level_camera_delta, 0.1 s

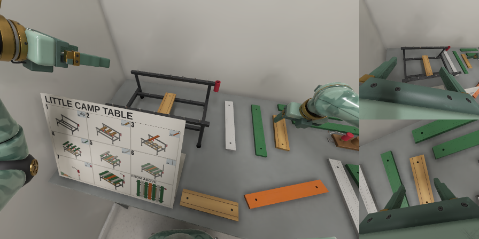R 434 466 361, 10 93 35, 95 2 -32, 74. L -228 183 350, 42 57 70, 86 0 -52, 110. Base. Camera 540, 0 78 63, 100 0 0

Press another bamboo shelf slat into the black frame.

R504507499500500500500 L500500500 B500500500
